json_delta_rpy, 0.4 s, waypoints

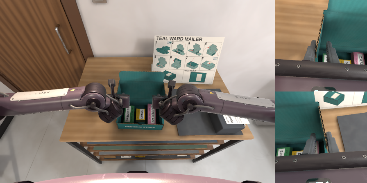R 496 -122 163, 76 -4 -64, -5 -100 0, 25. L 504 88 162, 77 -2 -64, -3 -100 0, 23. Base. Head 0 53. Camera 130 0 687, 60 0 -80, 0 -100 0

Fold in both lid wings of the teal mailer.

{"right": {"position": {"x": 0.8, "y": -13.1, "z": 0.6}, "rotation": {"roll": 0.0, "pitch": 0.6, "yaw": 16.7}, "grip": 0.24}, "left": {"position": {"x": 1.8, "y": 12.5, "z": 0.4}, "rotation": {"roll": 0.1, "pitch": 0.7, "yaw": -16.7}, "grip": 0.24}, "base": {"forward": 0.1, "left": 0.1, "turn_left": 0.0}, "head": {"pan": -0.1, "tilt": -0.1}}
